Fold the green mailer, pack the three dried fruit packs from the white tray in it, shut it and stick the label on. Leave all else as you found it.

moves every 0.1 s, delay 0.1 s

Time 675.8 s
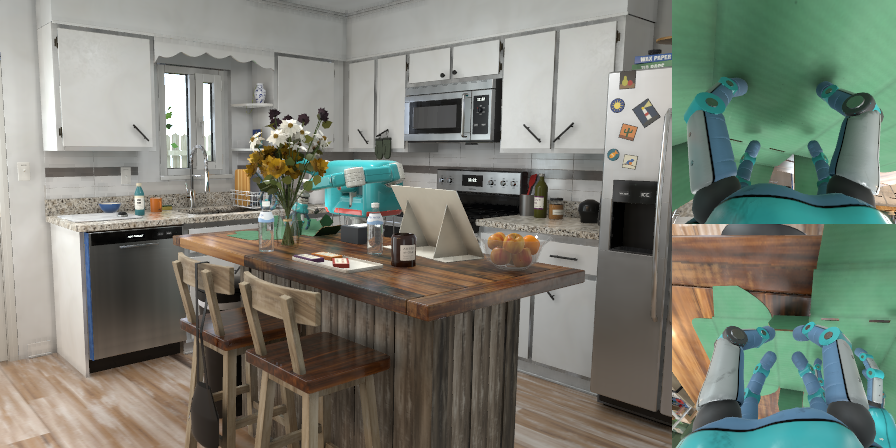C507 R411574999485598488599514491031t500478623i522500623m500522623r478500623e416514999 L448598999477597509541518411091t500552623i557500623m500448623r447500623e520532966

Li513500499
R501500500 Li512500499
hold
Li511500499
Li510500499
Li510500500
R500500500 Li509500500
R499508498500498500500 Li508500500
R497517496500497500500
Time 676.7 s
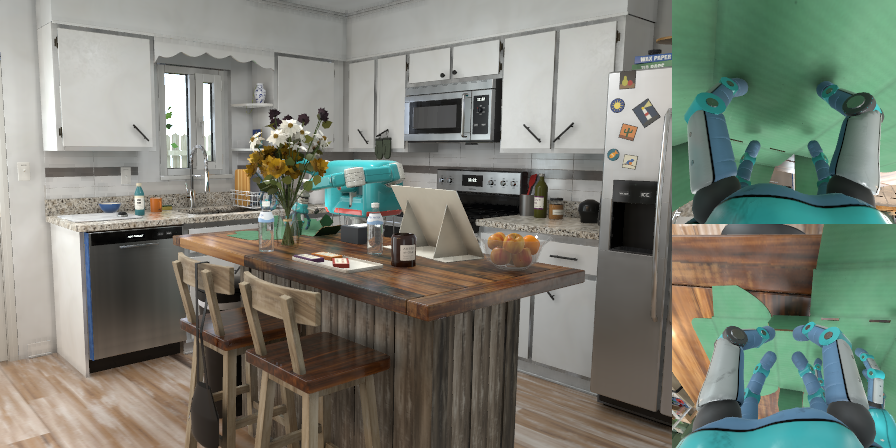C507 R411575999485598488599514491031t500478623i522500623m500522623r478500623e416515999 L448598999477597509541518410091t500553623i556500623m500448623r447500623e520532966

R496521495500497500500 Li507500500
R497520495500498500500 Li506500500
R498518497500499500500
R499515498500499500500 Li505500501
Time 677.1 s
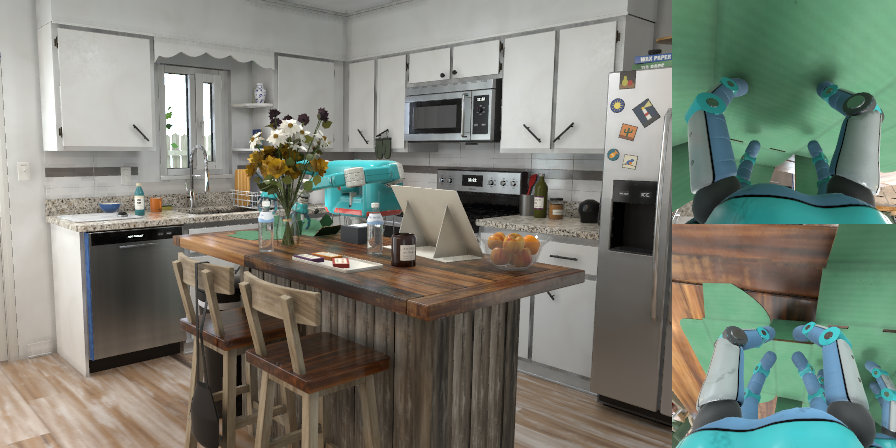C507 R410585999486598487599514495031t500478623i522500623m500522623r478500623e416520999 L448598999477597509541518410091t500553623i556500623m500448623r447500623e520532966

R500513499 Li504500501
R500511500
R500506500 Li503500501
hold
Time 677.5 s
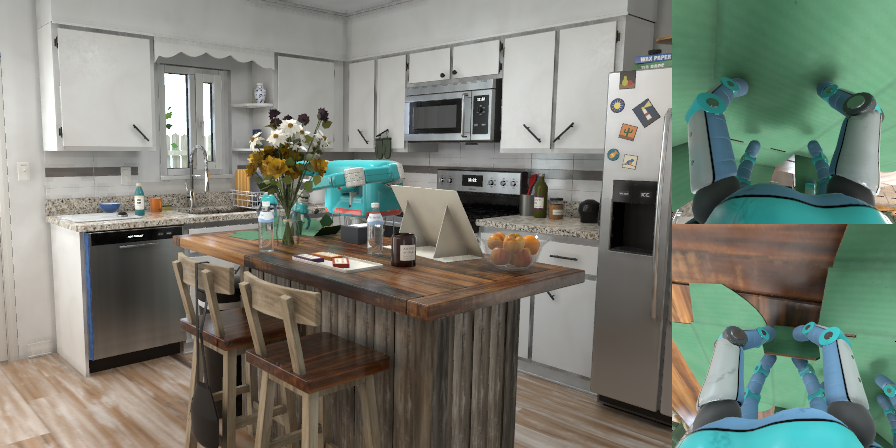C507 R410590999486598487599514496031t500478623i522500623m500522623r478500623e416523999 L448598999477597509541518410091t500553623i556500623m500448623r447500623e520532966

Li502500501
Li501500501
Rt500504500i497500500m500497500r504500500
Rt500505500i496500500m500496500 Li500500501
Rm500496500r504500500
Rt500505500i496500500m500496500r505500500 Li499500501
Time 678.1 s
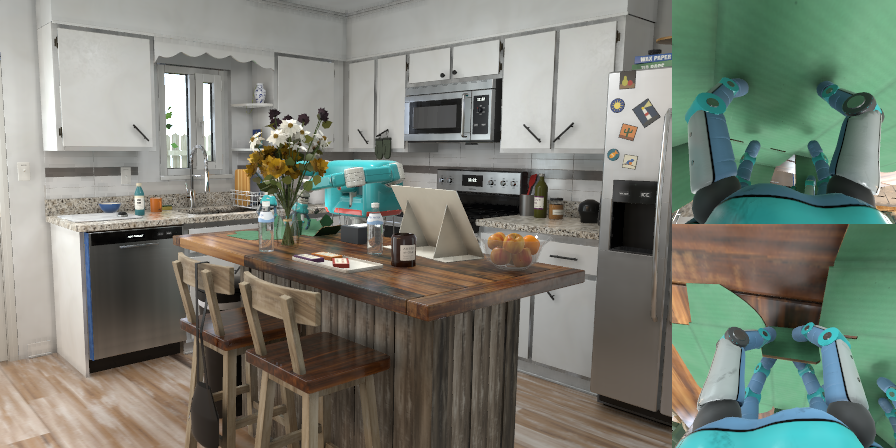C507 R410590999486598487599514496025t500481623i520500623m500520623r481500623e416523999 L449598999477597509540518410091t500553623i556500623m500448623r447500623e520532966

Rt500505500i496500500m500496500r505500500
Rt500505500i496500500m500496500 Li498500502
Rt500505500i496500500m500495500r505500500
Rt500505500i496500500m500495500r505500500 Li497500502
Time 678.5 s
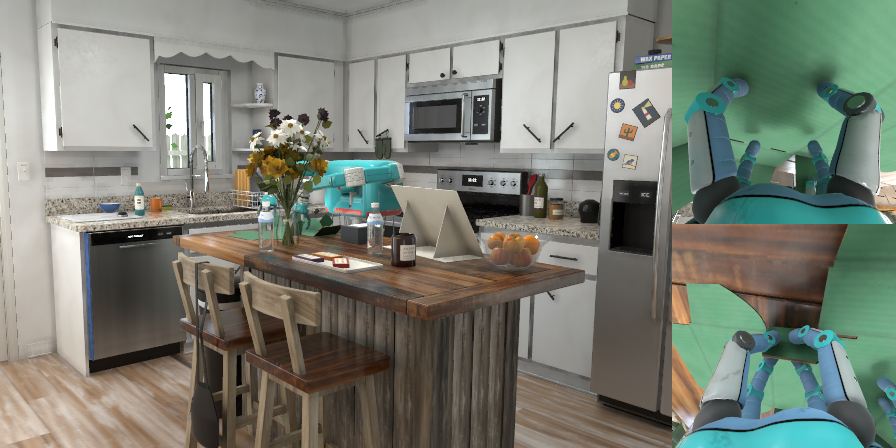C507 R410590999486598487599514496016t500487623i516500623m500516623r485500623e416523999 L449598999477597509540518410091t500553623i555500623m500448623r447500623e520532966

Rt500505500i496500500m500495500r505500500 Li497500502
Rt500505500i496500500m500495500r505500500 Li497500502
Rt500501500i496500500m500495500r506500500 Li496500502
Rt500500499i495500500m500499499r500500499
